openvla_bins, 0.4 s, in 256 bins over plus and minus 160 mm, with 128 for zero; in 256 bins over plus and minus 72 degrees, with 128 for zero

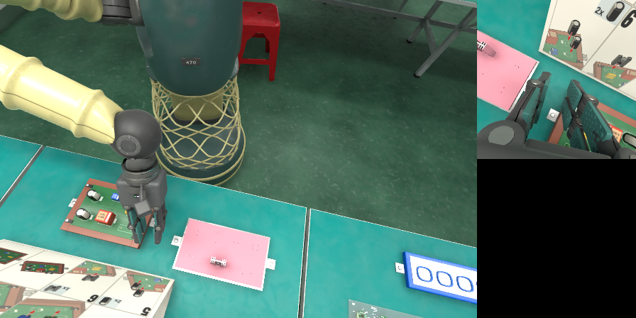R -196 155 539, -8 85 52, -100 -6 -7, 28. Camera 1429, 8 -49 -87

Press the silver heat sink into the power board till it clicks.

184 148 121 124 102 76 65
